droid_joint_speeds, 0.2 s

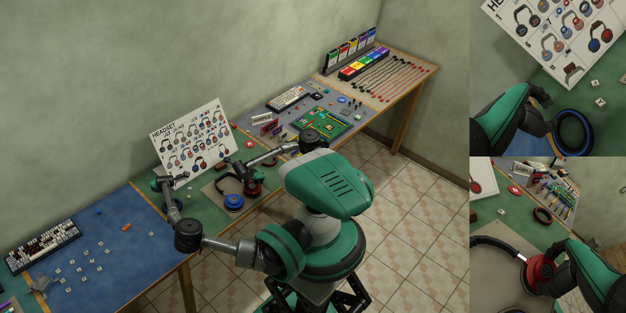R joints 100 24 -99 98 76 -116 159, 476 -111 47, 2 0 -100, 6 -100 0, 51, tips 15 12 124, 24 77 125, 6 79 125, -10 43 56, -22 42 51. L joints 107 39 -110 67 94 -43 15, 698 230 62, 0 0 -100, -96 26 0, 30, tips 15 -25 124, 23 -69 125, 7 -69 126, -10 -40 66, -21 -39 60. Torso joints 221. Base. Camera -373 787 1426, 53 -49 -70, -68 -73 0

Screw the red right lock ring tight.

[0.16, -0.04, -0.15, -0.03, 0.18, 0.10, 0.10, 0.62, -0.003, -0.035, 0.003, 0.002, 0.021, 0.002, 0.000, 0.013, 0.002, 0.000, 0.000, 0.000, 0.000, 0.000, 0.000, 0.01, 0.01, 0.00, 0.01, 0.00, 0.00, 0.00, 0.69, 0.000, 0.000, 0.000, 0.000, 0.000, 0.000, 0.000, 0.000, 0.000, 0.000, 0.000, 0.000, 0.000, 0.000, 0.000, -0.003, 0.000, 0.000, 0.00]
